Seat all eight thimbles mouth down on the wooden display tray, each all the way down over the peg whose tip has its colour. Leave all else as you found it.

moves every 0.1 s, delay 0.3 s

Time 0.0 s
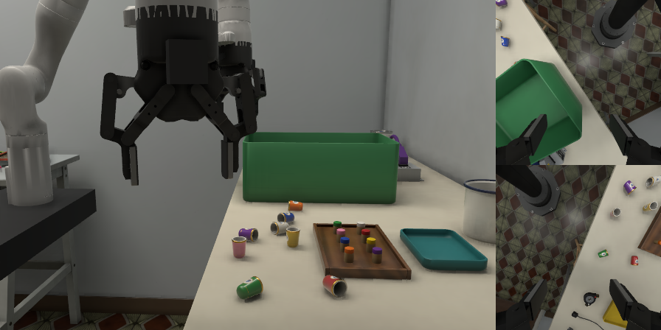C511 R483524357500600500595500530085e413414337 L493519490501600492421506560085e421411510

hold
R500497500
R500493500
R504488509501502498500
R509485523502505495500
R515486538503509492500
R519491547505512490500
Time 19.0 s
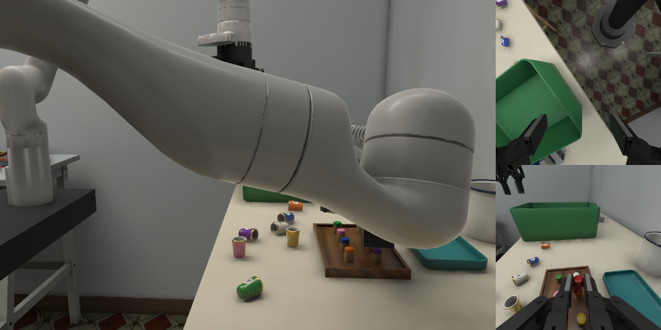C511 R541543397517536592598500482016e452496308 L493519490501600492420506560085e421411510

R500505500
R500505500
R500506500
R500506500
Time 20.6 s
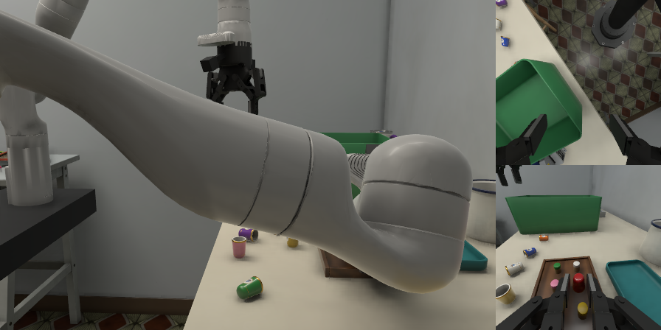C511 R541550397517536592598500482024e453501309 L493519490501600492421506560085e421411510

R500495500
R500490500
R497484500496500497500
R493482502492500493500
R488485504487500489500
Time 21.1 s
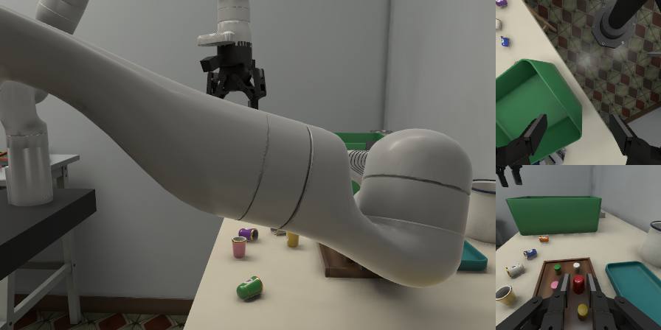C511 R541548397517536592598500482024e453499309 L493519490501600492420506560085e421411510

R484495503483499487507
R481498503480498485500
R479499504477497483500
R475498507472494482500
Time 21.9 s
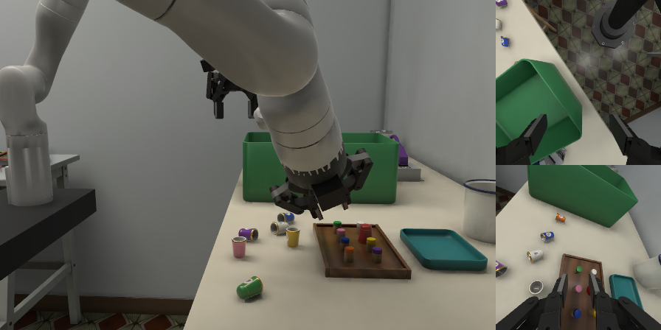C511 R525542401534571562588453507031e440451312 L493519490501600492420505560085e421411510

R478498506472491492500
R480498506473491494500
R480498506473491495500
R479499507472490497500
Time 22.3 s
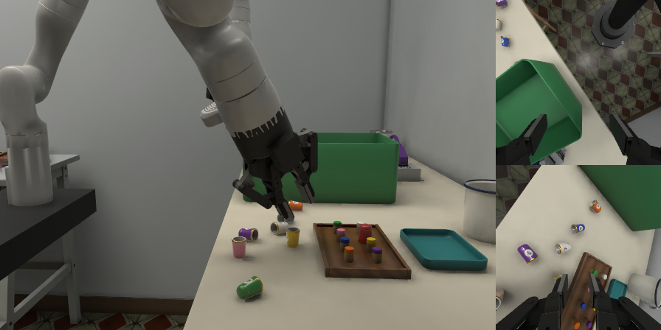C511 R515542404541585532575448542031e430427342 L493519490501600492420505560085e421411510

R478501507470489499500
R479504508469489500500
R479506507469489501500
R484507505476492502500
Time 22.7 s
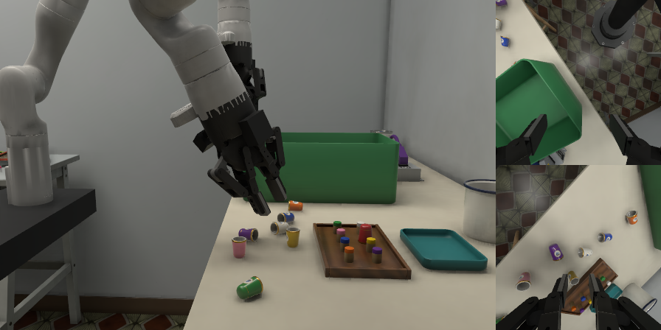C511 R504542406543590498561472574031e420421370 L493519490501600492420505560085e421411510

R490505504484496502500
R495503502491498501500
hold
R500501500498500500500
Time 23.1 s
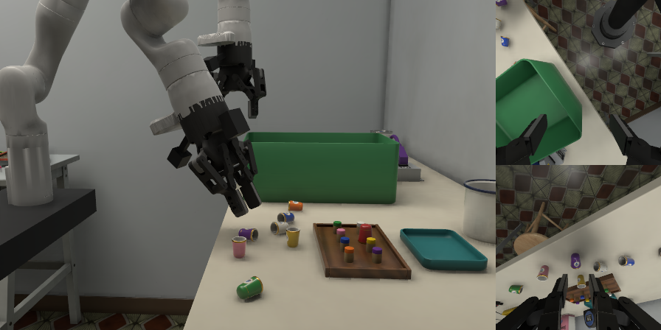C511 R498544408543587477553497585031e417425388 L493519490501600492420505560085e421411510

hold
hold
R500500500
R500501500
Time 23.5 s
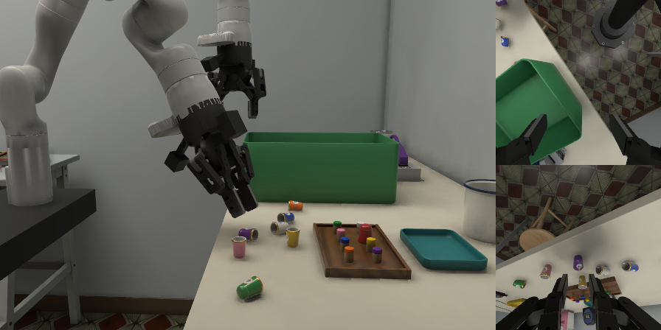C511 R498545408543587474552500586031e417426390 L493519490501600492420506560085e420411510

R499506500
R498511500501500500500
R498515500
R500515500
R499514500
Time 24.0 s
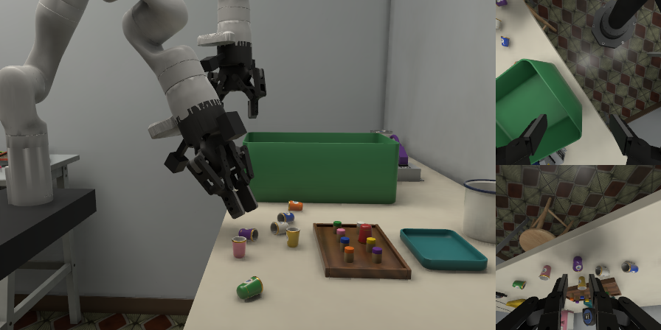C511 R497547409543587474552500586031e418427391 L493519490501600492421506560085e421411510

R500509500500500500482
R500505501
R500503501
hold
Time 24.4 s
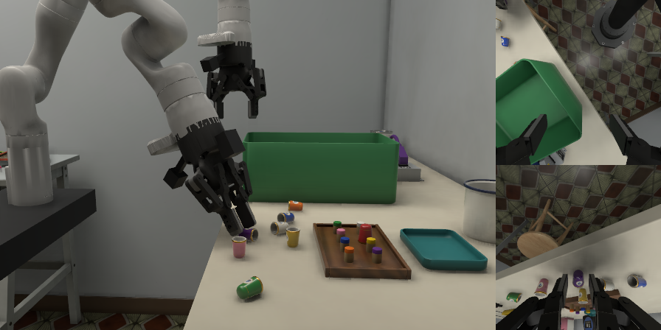C511 R497553408543587474552500586031e419429393 L493519490501600492420506560085e421411510

hold
R500500500500500499494
hold
R500501500500500500500
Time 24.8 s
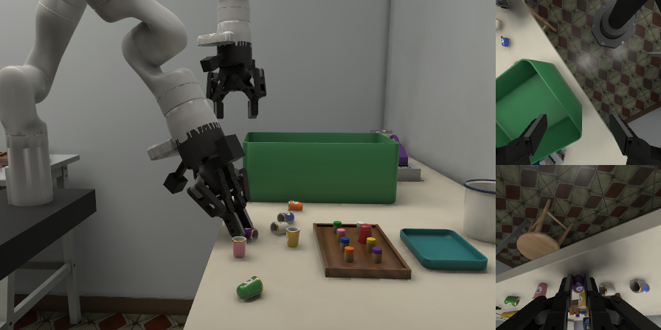C511 R497554409543587474552500586017e420430393 L493519490501600492420506560085e421411510

hold
hold
R500496500
R501490500501501500500
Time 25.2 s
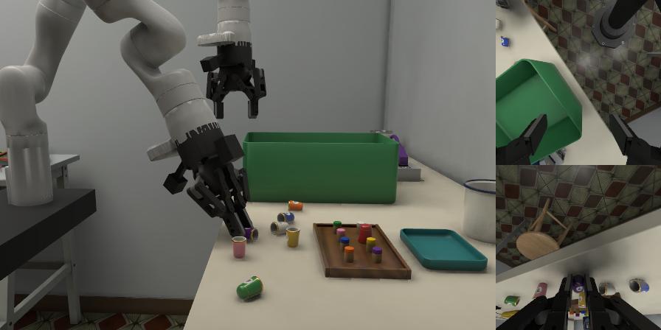C511 R497554409543586474552500586017e419429393 L493519490501600492420506560085e421411510

R505478498504506497500
R508473495507511493500
R510479492510516490500e484489502
R511491492512519489500e482495515
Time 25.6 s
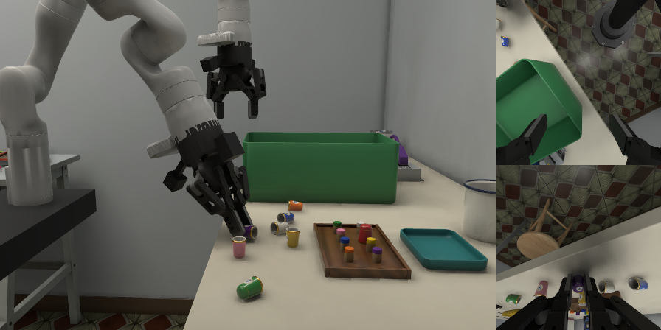C511 R497551409543587475553498585016e418427391 L493519490501600492421506560085e421411510

R513497492512519488500e484500520
R514498492513518488500e488501517
R513500491514518489500e491502514
R512501491514518489500
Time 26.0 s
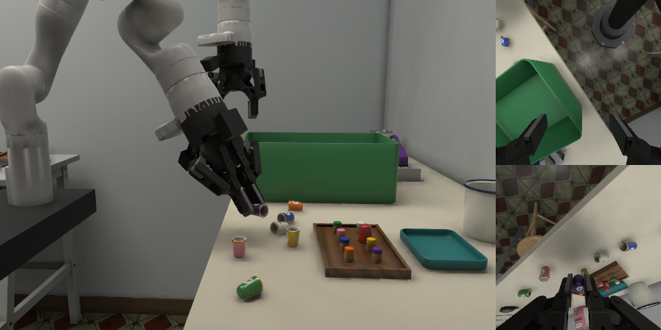C511 R502543405550584476571476566016e411424396 L493519490501600492420506560085e421411510

R512500492514517489500
R512500492515517489500
R513500491516518488500
R514501491517518488500
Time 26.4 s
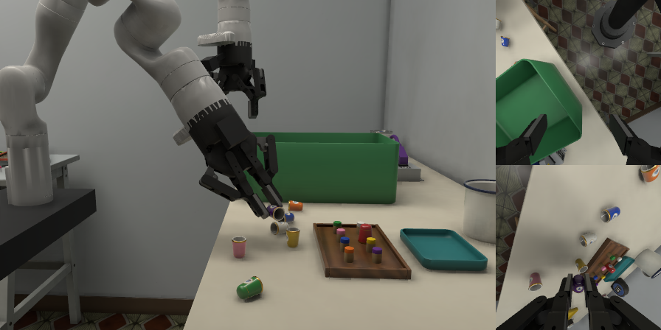C511 R509543401558579479580449532016e408426402 L493519490501600492420506560085e421411510

R515500491519518488500
R516500489522520487500
R517501488525522486500
R519501488527522485500
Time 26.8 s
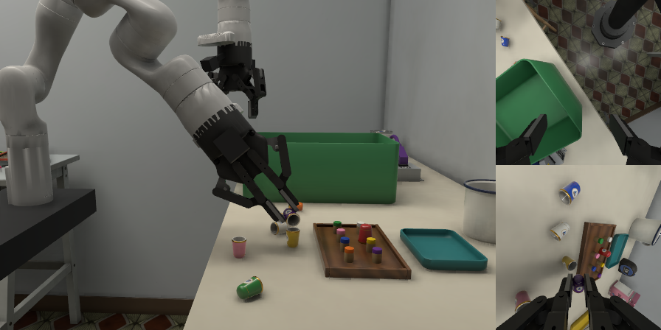C511 R514543398565574482575434498016e406430410 L493519490501600492420505560085e421411510

R520500487529522486500
R520500486531522486500
R520501485531521486500
R520502486531519487500
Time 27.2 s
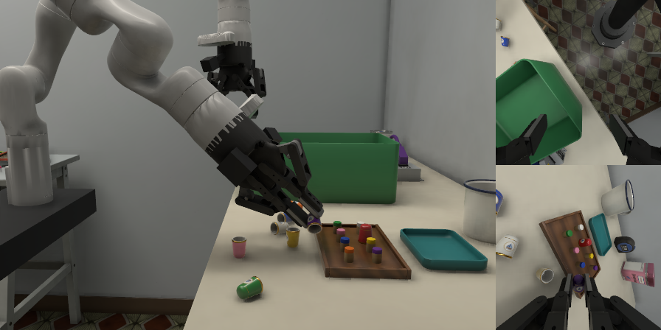C511 R522544393574566486551431448016e407438416 L493519490501600492420506560085e421411510

R519501487532518488500
R518501488530516489500
R515501490525513491500
R511501492520509493500
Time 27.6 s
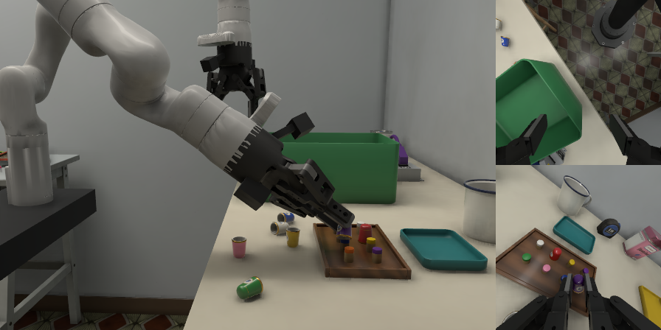C511 R532544386584554491512467406016e416442413 L493519490501600492421506560085e420411510

R507500496513505495500
R504500498507503498500
R502500500503501499500
hold
